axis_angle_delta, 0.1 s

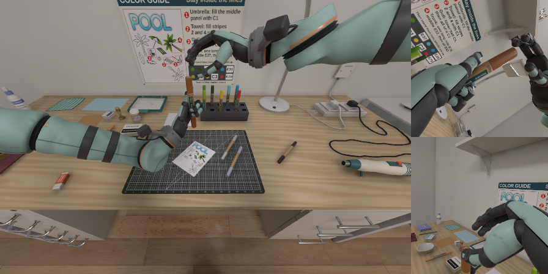R 597 22 334, -9 80 -59, 81 41 43, 32, tips 13 17 104, 20 61 105, 5 62 105. L 588 -9 247, -5 -90 44, -100 1 -9, 0, tips 54 -81 66, 19 -38 49, 5 -37 46. Base. Head 0 23. Camera 276 0 430, 72 0 -69, 0 -100 0

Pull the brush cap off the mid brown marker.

right position: 0.3 -0.5 -1.0; rotation: 0.60 0.79 -0.16 15.9; gripper: 3.1; thumb: 0.0 0.0 0.0; middle: 0.0 0.0 0.0
left position: 0.0 0.0 0.0; thumb: 0.0 0.0 0.0; index: 0.0 -0.2 -0.2; middle: 0.0 -0.3 -0.2
base: 0.0 0.0 0.0
